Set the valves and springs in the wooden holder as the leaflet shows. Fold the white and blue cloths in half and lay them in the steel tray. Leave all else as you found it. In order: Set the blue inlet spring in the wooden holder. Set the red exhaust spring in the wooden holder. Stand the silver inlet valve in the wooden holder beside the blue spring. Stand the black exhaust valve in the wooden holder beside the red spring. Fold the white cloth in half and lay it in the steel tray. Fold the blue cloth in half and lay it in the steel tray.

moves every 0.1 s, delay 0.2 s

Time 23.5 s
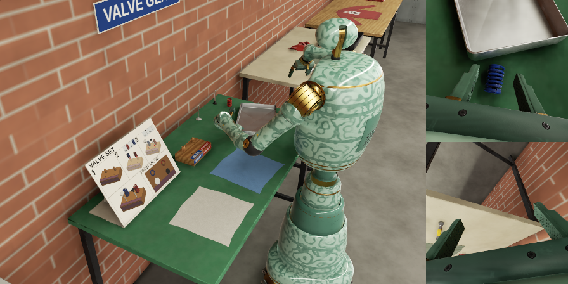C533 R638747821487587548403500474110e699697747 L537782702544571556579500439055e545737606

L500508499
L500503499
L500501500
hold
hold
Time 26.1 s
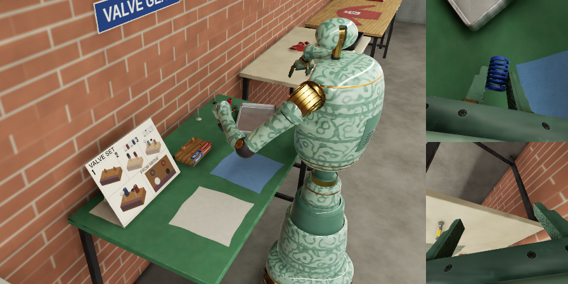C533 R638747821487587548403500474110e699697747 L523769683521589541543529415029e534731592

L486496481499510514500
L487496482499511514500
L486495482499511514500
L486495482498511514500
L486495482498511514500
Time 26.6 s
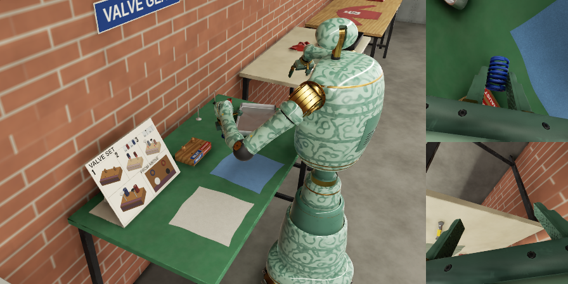C533 R638747821487587548403500474110e699697747 L515767673503593537516536408029e531728583

L487495482499511514500
L487495482499510514500
L486495482499510514500
L486495482499511514500
L486494482498511514500e502496481
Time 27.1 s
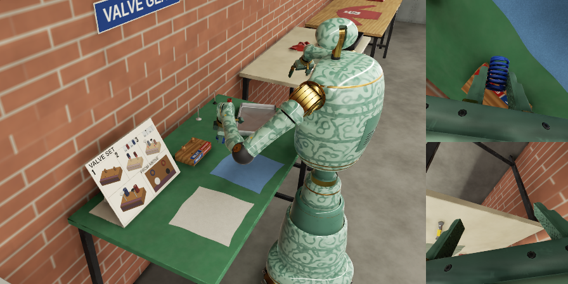C533 R638747821487587548403500474110e699697747 L506764663484592536484534407029e530725573

L486494482498510514500
L486494483499510514500
L487494483499511514500
L487495482499511514500
L486495482499510514500
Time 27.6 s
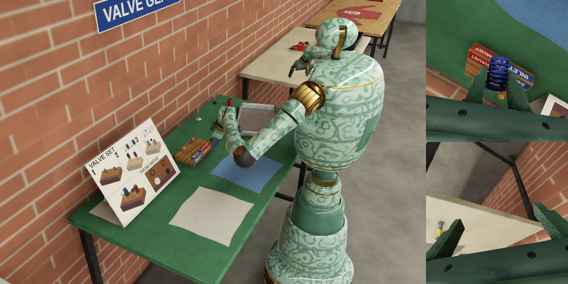C533 R638747821487587548403500474110e699697747 L499761654468587539460525412029e531721562

L486494483499510514500
L487493483499511514500
L488494484499511514500
L488494484499510514500
L490494487499508511500
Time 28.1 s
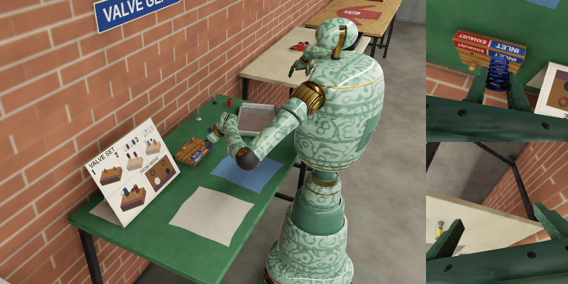C533 R638747821487587548403500474110e699697747 L492758645455577546438509422029e532714549

L493496491499506508500
L496498495500503504500
L499499497500501502500
hold
hold
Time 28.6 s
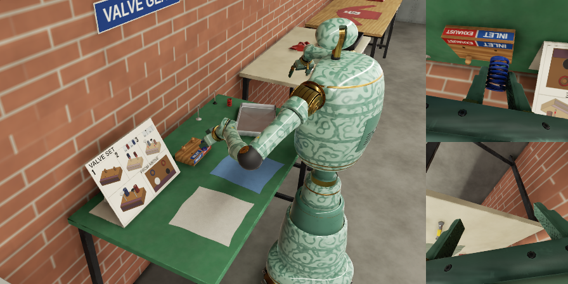C533 R638747821487587548403500474110e699697747 L488757641450571550430500429029e533709543

hold
L495500504
L490501508
L484502514
L478502519
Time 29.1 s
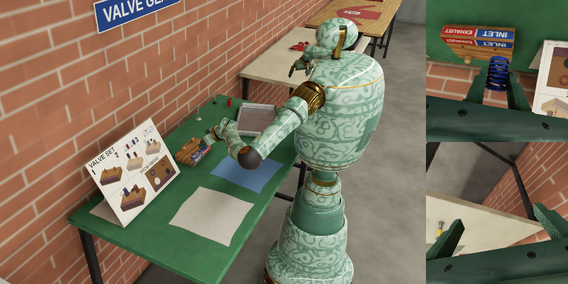C533 R638747820487587548403500474110e699697747 L485757643449571549430500429029e532710545

L474502522
L472503523
L472503523
L473503523
L475504521
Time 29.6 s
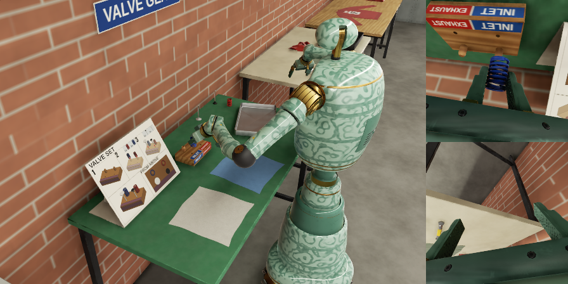C533 R638747821487587548403500474110e699697747 L471759656450571550430500429029e528717561

L478507518
L485511512
L492515506
L497518502
L500518500
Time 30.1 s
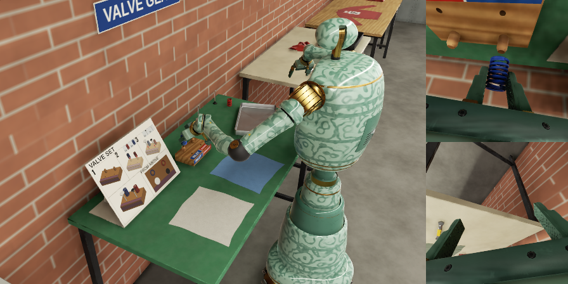C533 R638747821487587548403500474110e699697747 L462764664450571549430500429029e526721574

L501516499
L501514499
L500509499
L500504499
L500501500
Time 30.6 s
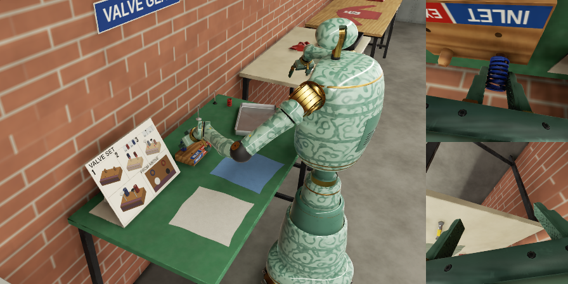C533 R638747821487587548403500474110e699697747 L462773664450571550430500429029e528723576

hold
hold
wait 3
L500499498
hold
hold
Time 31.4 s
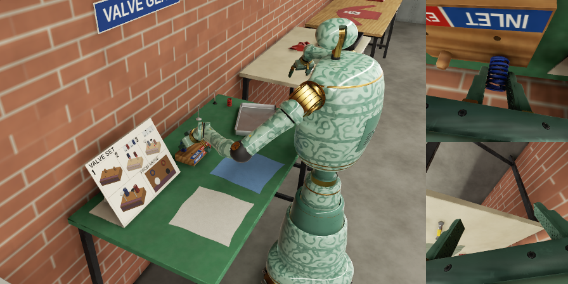C533 R638747821487587548403500474110e699697747 L462773664450571550430500429029e528723576

L501500499500500500519
hold
L500499500
hold
R500500500500500500460 L501499500
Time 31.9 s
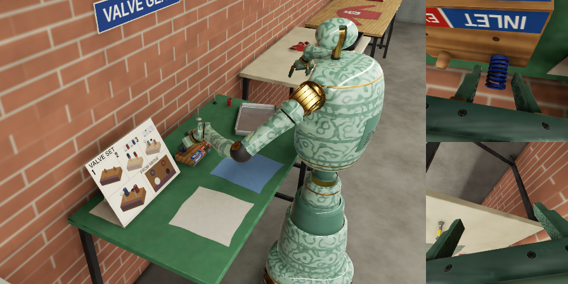C533 R638747821487587548403500474110e699697747 L462773663450571550430500429048e528723575

R500504500500500500460 L501494500
R501508500500500500462 L500486500
R501515500 L502477500499500499500
R500522500 L506471499498500498500
R500525500 L514473498496501496500
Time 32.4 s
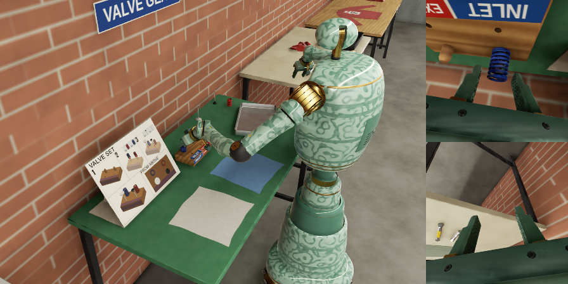C533 R638752821487587548403500474055e699699746 L463766663450572549430500429048e527722574

R500525500 L525480496494501494500
R500526500 L535487494491501491500
R500525500 L543492494488502488500
R501522500 L546494494487503487500e492489502
R500517500 L546494493487502487500
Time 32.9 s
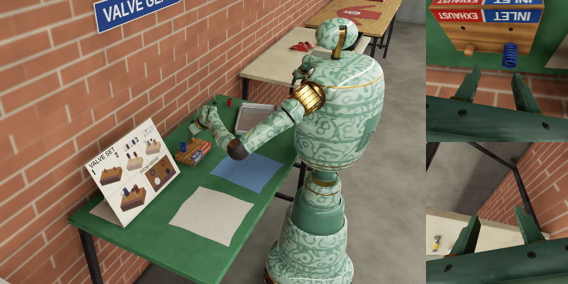C533 R638765821487587548403500474055e695706745 L478757661461583539428499430048e524717571

R500509500 L547494492487502487500
R500503499 L547494492487502488500
R501501499 L547493492487502488500
L546493493487502487500
L544493493487502487500
